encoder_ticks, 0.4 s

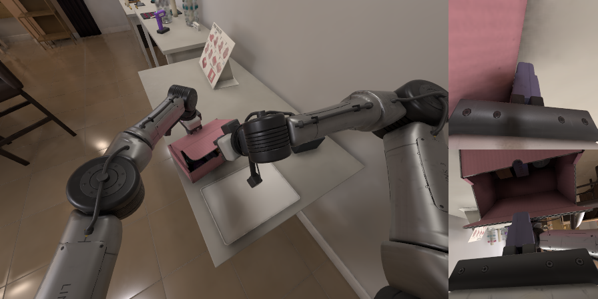R joints 103 46 -89 134 63 -78 75, 468 -125 204, 65 20 -73, -30 96 0, 0. L joints 93 -12 -106 30 106 -83 -32, 668 -61 61, 1 0 -100, 95 30 1, 0. Torso joints 174. Base. Head -22 55. Camera 228 -27 534, 54 -22 -81, -37 -93 0
3220,2573,1036,3573,2763,1159,2900,0,3102,1915,837,2394,3252,1099,1685,0,174,0,0,2048,1798,2669

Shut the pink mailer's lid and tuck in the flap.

3124,2589,986,3626,2499,1187,2981,0,3105,1919,837,2410,3252,1100,1694,0,173,0,0,2048,1797,2669
